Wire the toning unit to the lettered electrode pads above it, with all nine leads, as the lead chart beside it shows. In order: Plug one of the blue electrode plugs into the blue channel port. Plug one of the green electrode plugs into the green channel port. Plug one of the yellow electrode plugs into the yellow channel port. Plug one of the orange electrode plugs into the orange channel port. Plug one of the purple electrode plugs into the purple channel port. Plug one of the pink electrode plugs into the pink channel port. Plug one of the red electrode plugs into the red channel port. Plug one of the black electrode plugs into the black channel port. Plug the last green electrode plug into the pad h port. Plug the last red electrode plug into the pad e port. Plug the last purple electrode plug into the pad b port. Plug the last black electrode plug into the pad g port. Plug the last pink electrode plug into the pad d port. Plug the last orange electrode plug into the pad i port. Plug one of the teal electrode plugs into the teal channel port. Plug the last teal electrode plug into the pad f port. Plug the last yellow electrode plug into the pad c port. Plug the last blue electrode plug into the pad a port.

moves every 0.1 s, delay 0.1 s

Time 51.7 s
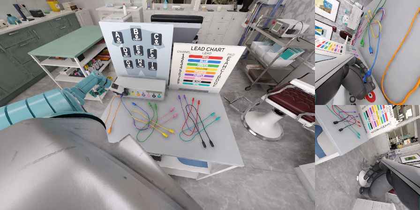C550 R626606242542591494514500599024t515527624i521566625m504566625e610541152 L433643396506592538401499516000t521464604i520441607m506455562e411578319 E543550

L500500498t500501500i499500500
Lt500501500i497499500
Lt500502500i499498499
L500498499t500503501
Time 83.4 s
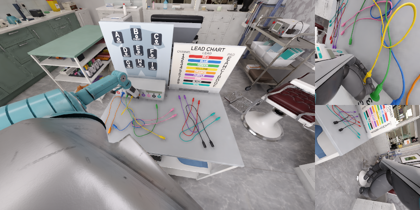C550 R626607242542591494514500599024t515527624i521566625m504566625e610541152 L452643391469584544411458517002t518465606i519442608m507455562e412581317 E543550

L500495513
L500495514
hold
hold
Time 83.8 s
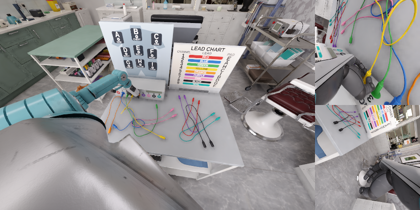C550 R626607242542591494514500599024t515527624i521566625m504566625e610541152 L452643393469584544411458518001t519464605i519442608m507455562e414581318 E543550

hold
hold
L500497504t500490495i502512494
L500500499t500498499i500502499
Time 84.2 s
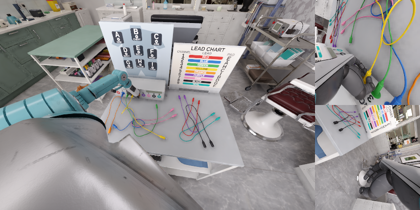C550 R626607242542591494514500599024t515527624i521566625m504566625e610541152 L452643393469584544411458517001t519464605i518442608m507455562e414581318 E543550

L500500498t500501500i500499500
Lt500501500
Lt500502500i500498500
L501499499t500503501i500498499
L503493496t499507500i499493499m500501503
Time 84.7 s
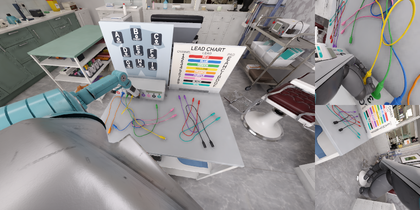C550 R626607242542591494514500599024t515527624i521566625m504566625e610541152 L452643392469584545411458517004t519466605i518440608m507455562e412581317 E543550

L506486492t498507501m500502507
L513480485500499498500t499504500m500502507
L521478480501497495500i500499501m500501507
L534480478502494490500t500499500m500500505e498511488
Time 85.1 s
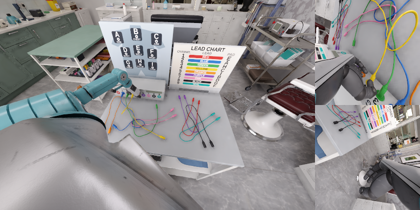C550 R626607242542591494514500599024t515527624i521566625m504566625e610541152 L455638389470584545410459516013t518473606i517433607m507457568e410580316 E543550

L546484477503491486500e506521486
L554490478504490485500m500499502e514525487
L556496481505490485500e521528487
L554504484505489485500e527532483
